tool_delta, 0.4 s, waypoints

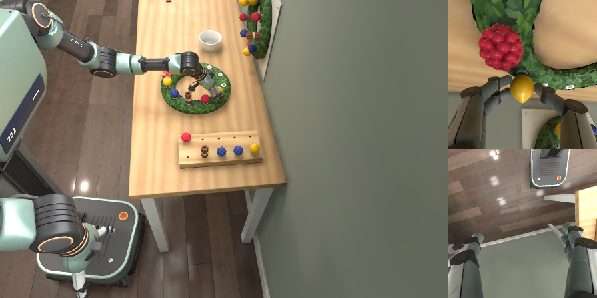R -234 706 173, 0 100 0, 8 0 100, 126, tips 0 -75 146, 12 74 147, -12 74 147. L 36 978 984, 50 83 26, -37 -6 93, 35, tips 0 27 145, 12 -25 147, -12 -25 147. Base. Camera 1048, 5 82 57, 100 -6 0

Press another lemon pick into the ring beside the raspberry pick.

R499501500 L487502481500500500516t500508501i500492500m500491500 B500500500
